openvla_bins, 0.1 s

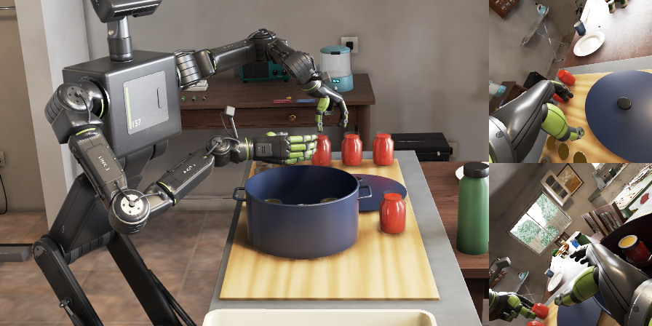R 143 -69 2007, 70 -20 69, 71 15 -69, 86, tips 15 -4 125, 21 98 125, 4 98 125, -13 98 121, -28 98 106. L 257 -110 2235, 5 95 30, -83 21 -52, 67, tips 15 -6 124, 24 -88 126, 6 -88 125, -10 -40 66, -21 -39 60. Base. Camera 1634, -5 -94 -33

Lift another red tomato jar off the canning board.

128 128 129 128 128 128 229 128 128 128 128 128 128 128 128 128 128 128 128 128 128 128 128 128 129 128 128 128 176 128 128 128 128 128 128 128 128 128 128 128 128 128 128 128 128 128 128
